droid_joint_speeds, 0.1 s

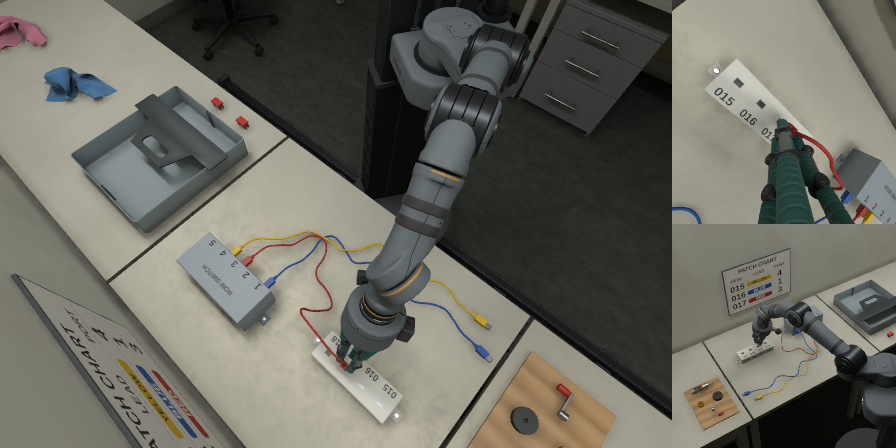R joints -5 44 64 62 -21 41 -77, 651 -374 88, 20 -29 -94, 54 -77 35, 18. Torso joints 753. Base. Camera 778 -408 899, -47 8 -88, 21 98 -2

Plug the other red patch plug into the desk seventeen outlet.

[0.00, 0.00, 0.05, 0.00, 0.01, -0.06, 0.03, 0.93, 0.000, 0.000, 0.000, 0.00]
